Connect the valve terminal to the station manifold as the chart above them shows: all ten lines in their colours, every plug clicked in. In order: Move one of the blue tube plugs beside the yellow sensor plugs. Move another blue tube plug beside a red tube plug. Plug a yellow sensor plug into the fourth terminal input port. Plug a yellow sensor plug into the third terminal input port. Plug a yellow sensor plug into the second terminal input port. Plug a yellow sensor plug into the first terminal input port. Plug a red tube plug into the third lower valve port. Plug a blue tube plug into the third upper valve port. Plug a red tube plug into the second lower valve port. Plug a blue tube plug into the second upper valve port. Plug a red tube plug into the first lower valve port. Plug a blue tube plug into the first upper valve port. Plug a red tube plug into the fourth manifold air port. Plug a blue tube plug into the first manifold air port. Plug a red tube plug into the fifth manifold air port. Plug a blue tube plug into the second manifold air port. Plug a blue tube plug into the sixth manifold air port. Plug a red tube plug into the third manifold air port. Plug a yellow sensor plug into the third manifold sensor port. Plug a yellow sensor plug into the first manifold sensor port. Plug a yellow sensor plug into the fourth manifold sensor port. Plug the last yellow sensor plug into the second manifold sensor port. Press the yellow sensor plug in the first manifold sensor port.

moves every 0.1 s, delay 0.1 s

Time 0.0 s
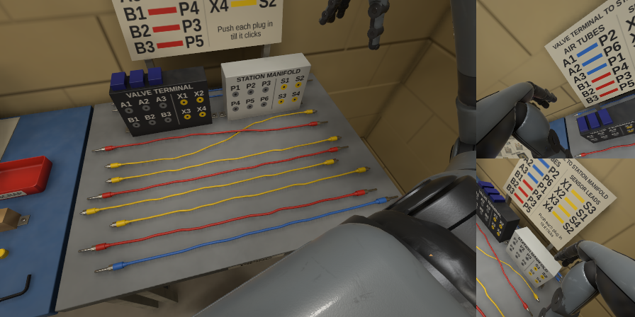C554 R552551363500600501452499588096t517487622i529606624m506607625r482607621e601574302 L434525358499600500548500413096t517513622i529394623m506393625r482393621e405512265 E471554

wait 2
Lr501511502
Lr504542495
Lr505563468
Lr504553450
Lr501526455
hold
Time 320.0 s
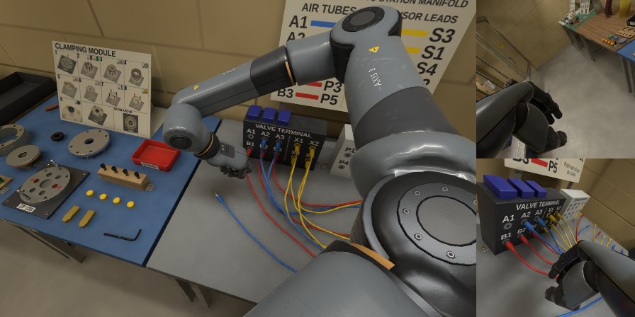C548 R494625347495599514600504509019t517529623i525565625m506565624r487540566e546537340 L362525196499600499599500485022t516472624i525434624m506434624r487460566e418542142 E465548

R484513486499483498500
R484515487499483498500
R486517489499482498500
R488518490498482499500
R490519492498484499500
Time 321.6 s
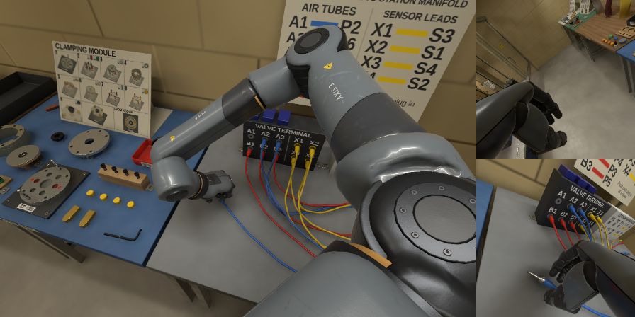C548 R484641339495600507582500557022t516527624i525566625m506566625r487540566e534544341 L362525196499600500599500485022t516472624i525434624m506434624r487460566e418542142 E465548

R506508509
R505509507
R503510504
R501511502
R501511501
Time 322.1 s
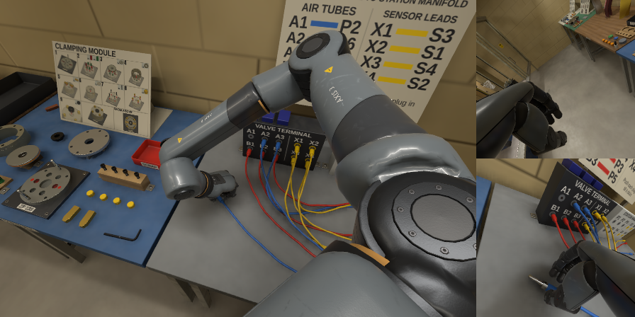C548 R486646342495600507582500557022t516527624i525566625m506566625r487540566e534546341 L362525196499600500599500485022t516472624i525434624m506434624r487460566e418542142 E465548

R500508500
R500505500
hold
R500503500
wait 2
R499504500t500507500i500495500m500496501
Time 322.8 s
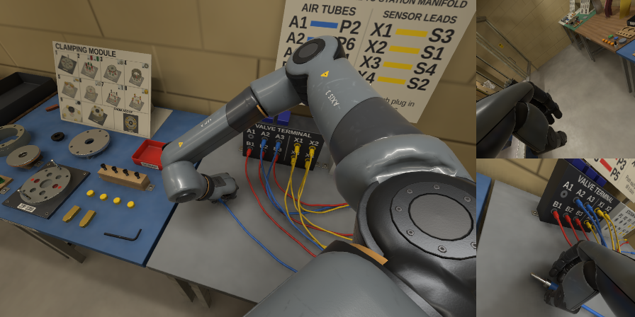C548 R486648343495600507582500557022t516527624i525566625m506566624r487540566e534548342 L362525196499600500599500485022t516472624i525434624m506434624r487460566e418542142 E465548

hold
R499505499i500495500
Rt500507499i499495500m500495500
Rt500506500i500495500
Rt500502500i500499500
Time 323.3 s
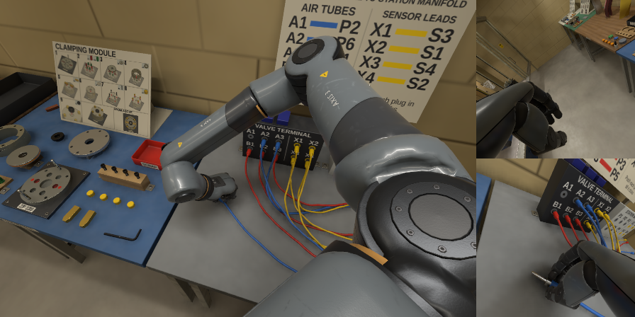C548 R486648343495600508582500557010t516534624i525560625m506562624r487540566e533548342 L362525196499600500599501485022t516472624i525434624m506434624r487460566e418542142 E465548

Rt501505499i500497499m500499500
Rt501513495i499492497m500495498r500500498
Rt502521492i499488496m500491496r500500497
Rt503522491i499487495
Rt503522491m500490496r500500497
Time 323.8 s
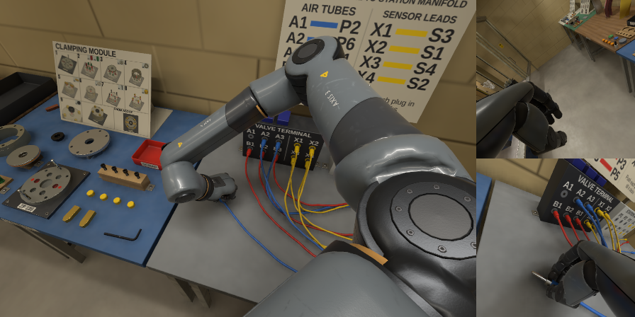C548 R486648343495600507582500557007t516536623i525560625m506561624r487540564e533548342 L362525196499600500599501485022t516472624i525434624m506434624r487460566e418542142 E465548

Rr500500497
Rt503521492
Rr500500497
R500500500
R500496500
R500489500r500501498
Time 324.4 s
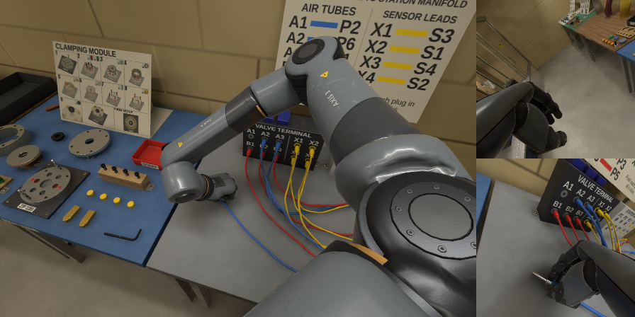C548 R486648342495600507582500557007t516536623i525560625m506561624r487540559e534547341 L362525196499600500599500485022t516472624i525434624m506434624r487460566e418542142 E465548

R500483500
R501484500
R501488500r500501499
R500494500
hold
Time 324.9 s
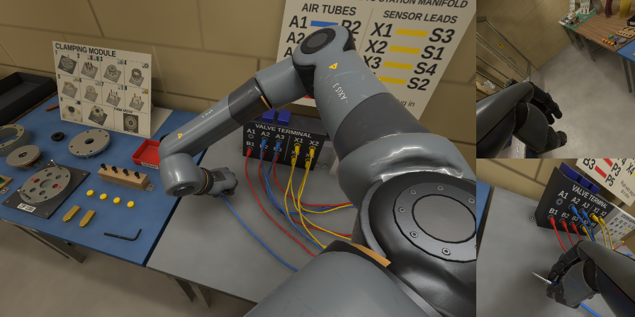C548 R486641343495600507582500557007t516536623i525560625m506561624r487542558e536543342 L362525196499600500599500485022t516472624i525434624m506434624r487460566e418542142 E465548

Rr500501499
hold
hold
hold
R500496500500502501500
R501491500501505502500
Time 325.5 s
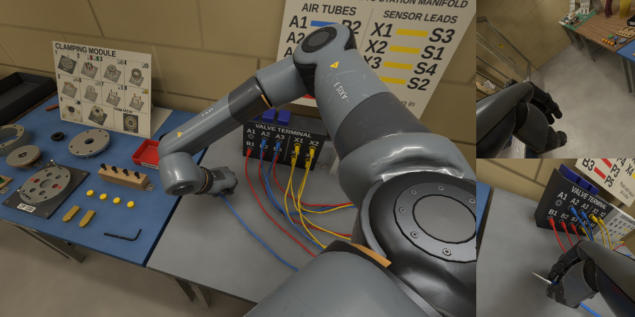C548 R486640342494600507583501556007t516536623i525560625m506561624r486543556e536543341 L362525196499600500599500485022t516472624i525434624m506434624r487460566e418542142 E465548

R502485500503510503500
R502480500504513504500
R503477500505515505500
R505476500506517505500
R507476501506517504500e508488498
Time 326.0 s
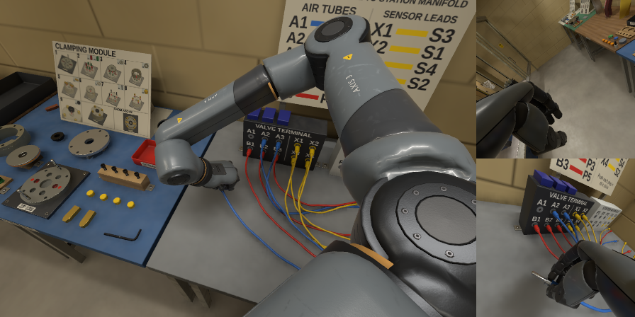C548 R487630343490598518594504534007t516536623i525560625m506561624r486543556e541539341 L362525196499600500599500485022t516472624i525434624m506434624r487460566e418542142 E465548

R510477503504517503500
R513480507501517502500
R516484510499518501500
R517492514496518500500
R517498518494517499500
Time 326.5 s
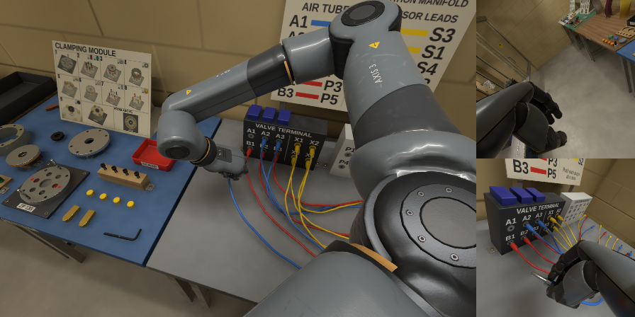C548 R495620347494597522600506502007t516536623i525559625m506561624r486543556e548535340 L362525196499600500599500485022t516472624i525434624m506434624r487460566e418542142 E465548

R516503521493516499500
R514507522492516499500
R512508521492516498500
R510508519493514498500
R506506515496511499500
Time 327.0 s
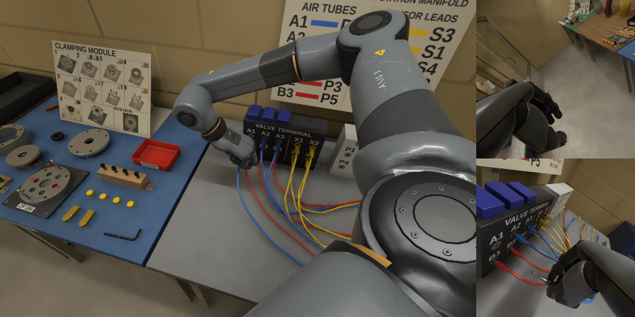C548 R502623358501600508596501473007t516536623i525559625m506561624r486543556e551539340 L362525196499600500599500485022t516472624i525434624m506434624r487460566e418542142 E465548

R504504510498507500500
R502502505499503500500
hold
hold
hold
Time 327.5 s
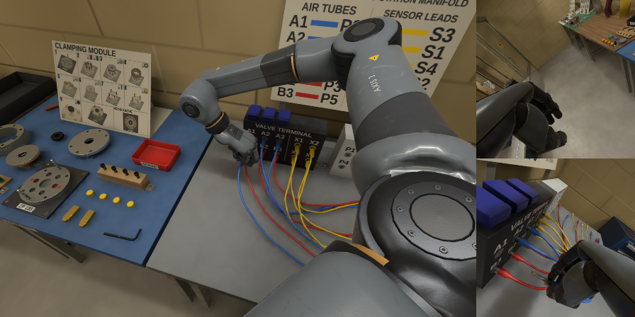C548 R503624360502600506594500466007t516536623i525559625m506561624r486543556e550540340 L362525196499600500599500485022t516472624i525434624m506434624r487460566e418542142 E465548

R501500503
R502499508
R504499514
R505498519501500500500
R506498522501499499500
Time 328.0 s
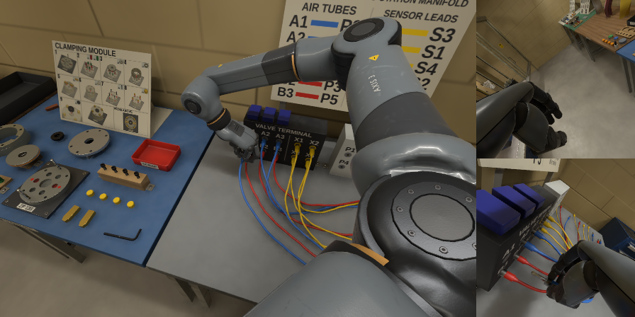C548 R504624366502600507594500466007t516536623i525559625m506561624r486543556e550540340 L362525196499600500599500485022t516472624i525434624m506434624r487460566e418542142 E465548

R505498523501499499500
R504499519501499500500
R504499514
R503499510501500500500
R502499507
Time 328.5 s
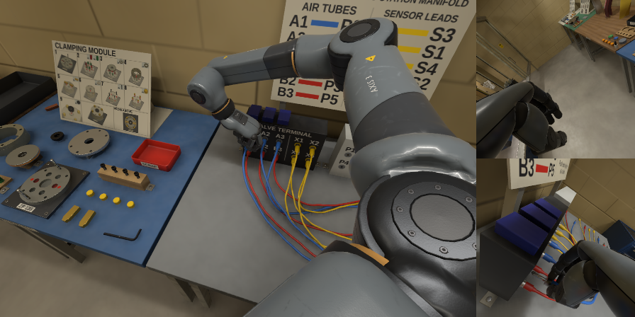C548 R507623375502600508595500467007t516536623i525559625m506561624r486543556e549541340 L362525196499600500599500485022t516472624i525434624m506434624r487460566e418542142 E465548

R501500504
R501500503
hold
hold
hold
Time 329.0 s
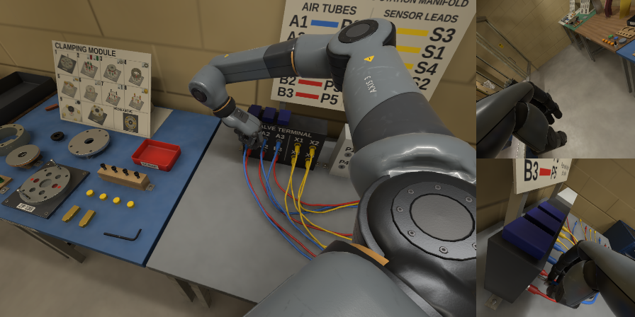C548 R507624376503600508595500467007t516536623i525559625m506561624r486543556e549541340 L362525196499600500599500485022t516472624i525434624m506434624r487460566e418542142 E465548

R501500503t503515495i499491497m500493497
R502500506t501504499i500497499m500498499
R502500505t500499500i500501500m500501500
R501500502t500499500i500502500m500502500
R500502496501500500500t500499500i500502500m500502500
R499503491502500500500t500498500i500502500m500502500
